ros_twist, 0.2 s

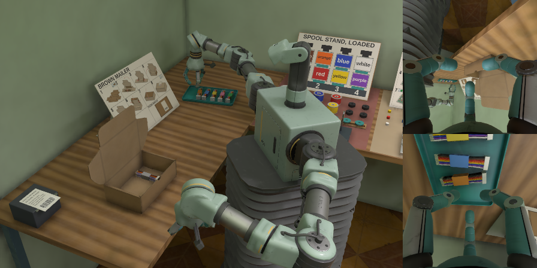R 159 -833 882, 2 -7 -100, 86 52 -2, 40, tips 0 -28 146, 24 14 147, -25 14 146. L 436 220 971, -1 -57 -82, 87 40 -29, 45, tips 0 31 133, 27 -15 132, -26 -15 133. Base. Camera 607 1079 1817, -20 -82 -54, -97 25 -1

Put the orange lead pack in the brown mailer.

right_twist: {linear: {x: -0.007, y: -0.017, z: -0.001}, angular: {x: 0.00, y: 0.00, z: 0.00}}
right_gripper: {position: 0.041}
right_thumb: {thumb_x: 0.000, thumb_y: 0.000, thumb_z: 0.000}
right_index: {index_x: 0.000, index_y: 0.000, index_z: 0.000}
right_middle: {middle_x: 0.000, middle_y: 0.000, middle_z: 0.000}
left_twist: {linear: {x: 0.000, y: 0.000, z: 0.000}, angular: {x: 0.00, y: 0.00, z: 0.00}}
left_gripper: {position: 0.045}
left_thumb: {thumb_x: 0.000, thumb_y: 0.000, thumb_z: 0.000}
left_index: {index_x: 0.000, index_y: 0.000, index_z: 0.000}
left_middle: {middle_x: 0.000, middle_y: 0.000, middle_z: 0.000}
cmd_vel: {linear: {x: 0.000, y: 0.000}, angular: {z: 0.00}}
